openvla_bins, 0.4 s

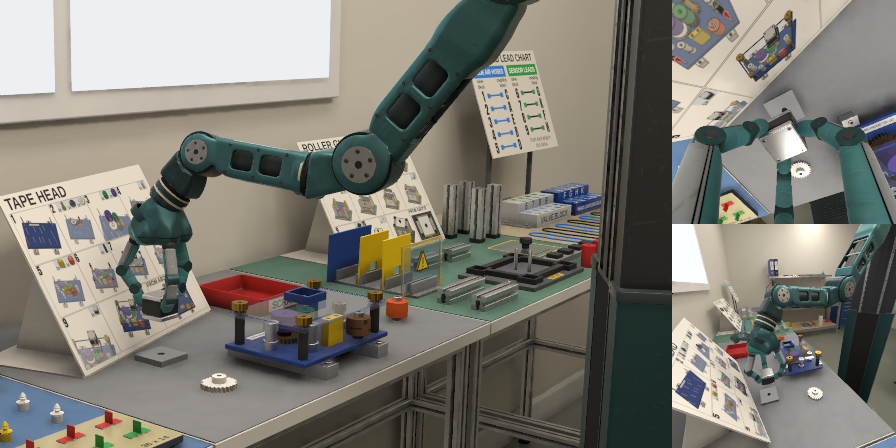R -277 117 1759, -3 98 19, 100 4 -6, 40, tips 0 -29 151, 22 13 150, -26 15 151. Base. Camera 1401, 3 -98 -19

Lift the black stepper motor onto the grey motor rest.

127 153 136 128 128 128 44 127 128 128 128 128 128 128 127 128 128 128 128
